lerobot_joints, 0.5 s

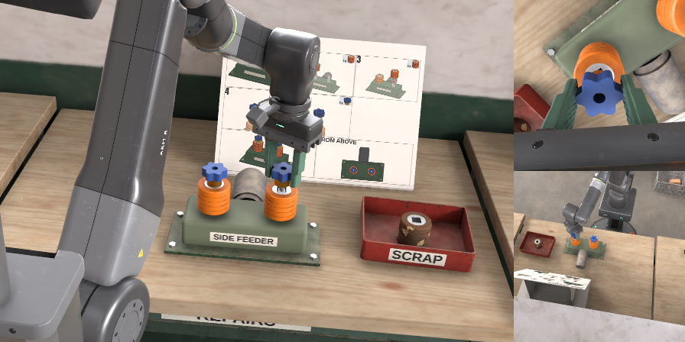R joints 16 34 84 0 62 -169, 518 -202 149, -1 0 -100, 46 89 0, 42. Torso joints 443. Base. Camera -588 -251 833, 85 7 -52, 12 -99 6
{"j1.pos": 16.3, "j2.pos": 34.4, "j3.pos": 83.7, "j4.pos": 0.0, "j5.pos": 62.3, "j6.pos": -168.6, "grip.pos": 38, "t1.pos": 443.0, "forward.pos": 0.0, "left.pos": 0.0, "turn_left.pos": 0.0}

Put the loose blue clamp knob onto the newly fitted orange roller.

{"j1.pos": 16.3, "j2.pos": 34.9, "j3.pos": 84.2, "j4.pos": 0.0, "j5.pos": 61.1, "j6.pos": -162.9, "grip.pos": 29, "t1.pos": 442.9, "forward.pos": 0.0, "left.pos": 0.2, "turn_left.pos": 0.0}
